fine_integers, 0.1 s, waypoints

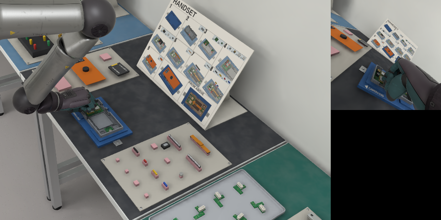R 432 52 30, 47 0 -88, 88 -1 47, 0, tips 21 44 80, 17 50 125, 6 44 74, -10 40 66, -22 39 60. Base. Camera -64 -952 979, 48 59 -64, 81 -58 7
43184,5153,3028,19633,19381,4860,0,2127,4424,8016,1686,5028,12524,600,4373,7444,-991,3988,6627,-2210,3899,5962,0,0,0

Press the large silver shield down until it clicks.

43440,5104,3882,19720,19503,4600,0,2123,4435,8021,1693,4716,12395,604,4309,7465,-989,3989,6618,-2175,3836,5986,-3,-29,-1
